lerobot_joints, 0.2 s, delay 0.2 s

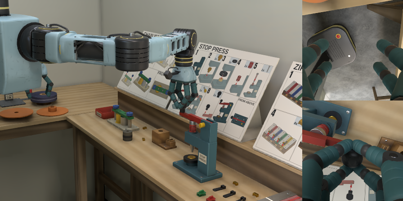R joints 87 79 -87 95 -90 91 106, 455 -439 1013, 0 0 -100, -1 100 0, 0, tips 20 -6 130, 19 6 130, -19 6 131, -19 -5 130. L joints 73 78 -88 133 -103 82 32, 347 264 939, 0 0 -100, 91 -42 0, 62, tips 19 39 131, 19 -39 131, -19 -39 131, -19 40 131. Torso joints 744. Base. Camera -691 -1350 1432, 71 65 -27, 68 -73 1
{"right_j1.pos": 87.4, "right_j2.pos": 78.5, "right_j3.pos": -86.6, "right_j4.pos": 95.1, "right_j5.pos": -90.5, "right_j6.pos": 90.7, "right_j7.pos": 105.9, "right_grip.pos": 0, "right_thumb_x.pos": 19.6, "right_thumb_y.pos": -5.7, "right_thumb_z.pos": 130.1, "right_index_x.pos": 18.6, "right_index_y.pos": 5.7, "right_index_z.pos": 130.3, "right_middle_x.pos": -18.6, "right_middle_y.pos": 6.1, "right_middle_z.pos": 130.7, "right_ring_x.pos": -18.6, "right_ring_y.pos": -5.3, "right_ring_z.pos": 129.9, "left_j1.pos": 73.2, "left_j2.pos": 77.7, "left_j3.pos": -87.7, "left_j4.pos": 133.0, "left_j5.pos": -102.8, "left_j6.pos": 82.0, "left_j7.pos": 31.6, "left_grip.pos": 56, "left_thumb_x.pos": 18.6, "left_thumb_y.pos": 39.4, "left_thumb_z.pos": 130.9, "left_index_x.pos": 18.6, "left_index_y.pos": -39.3, "left_index_z.pos": 130.9, "left_middle_x.pos": -18.6, "left_middle_y.pos": -39.4, "left_middle_z.pos": 130.9, "left_ring_x.pos": -18.6, "left_ring_y.pos": 39.5, "left_ring_z.pos": 131.0, "t1.pos": 743.9, "forward.pos": 0.0, "left.pos": 0.0, "turn_left.pos": 0.0}

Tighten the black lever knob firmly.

{"right_j1.pos": 87.4, "right_j2.pos": 78.5, "right_j3.pos": -86.6, "right_j4.pos": 95.1, "right_j5.pos": -90.5, "right_j6.pos": 90.7, "right_j7.pos": 106.0, "right_grip.pos": 25, "right_thumb_x.pos": 18.4, "right_thumb_y.pos": -23.2, "right_thumb_z.pos": 131.6, "right_index_x.pos": 18.6, "right_index_y.pos": 23.0, "right_index_z.pos": 131.5, "right_middle_x.pos": -18.6, "right_middle_y.pos": 23.3, "right_middle_z.pos": 131.7, "right_ring_x.pos": -18.6, "right_ring_y.pos": -23.0, "right_ring_z.pos": 131.2, "left_j1.pos": 73.2, "left_j2.pos": 77.6, "left_j3.pos": -87.7, "left_j4.pos": 133.0, "left_j5.pos": -102.8, "left_j6.pos": 82.0, "left_j7.pos": 31.6, "left_grip.pos": 56, "left_thumb_x.pos": 18.6, "left_thumb_y.pos": 39.1, "left_thumb_z.pos": 131.1, "left_index_x.pos": 18.6, "left_index_y.pos": -39.4, "left_index_z.pos": 130.8, "left_middle_x.pos": -18.6, "left_middle_y.pos": -39.6, "left_middle_z.pos": 130.9, "left_ring_x.pos": -18.6, "left_ring_y.pos": 39.5, "left_ring_z.pos": 131.0, "t1.pos": 743.9, "forward.pos": 0.0, "left.pos": 0.0, "turn_left.pos": 0.0}
